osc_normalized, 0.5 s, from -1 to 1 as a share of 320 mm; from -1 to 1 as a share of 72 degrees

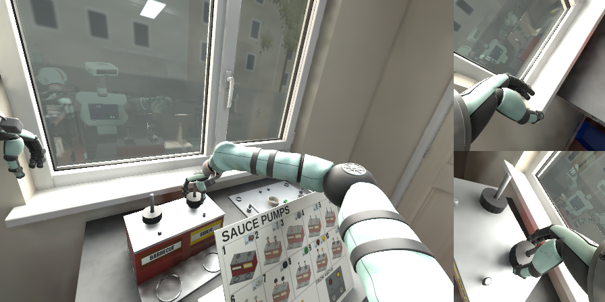R 648 -253 159, -1 0 -100, 88 47 -1, 47, tips 13 9 105, 20 68 105, 5 69 105. L 719 124 296, 0 0 -100, -96 28 0, 34, tips 13 -16 105, 20 -62 105, 5 -63 105. Base. Head -32 10. Camera 189 -51 518, 78 -53 -34, -52 -85 11

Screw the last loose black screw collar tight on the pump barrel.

[-0.002, 0.004, -0.003, 0.002, -0.006, -0.825, 0.21, 0.000, 0.000, 0.000, 0.000, 0.000, 0.000, 0.000, 0.000, 0.000, 0.000, 0.000, 0.000, 0.000, 0.000, 0.000, 0.15, 0.000, 0.000, 0.000, 0.000, 0.000, 0.000, 0.000, 0.000, 0.000, 0.000, 0.000, 0.000, 0.000, 0.000]
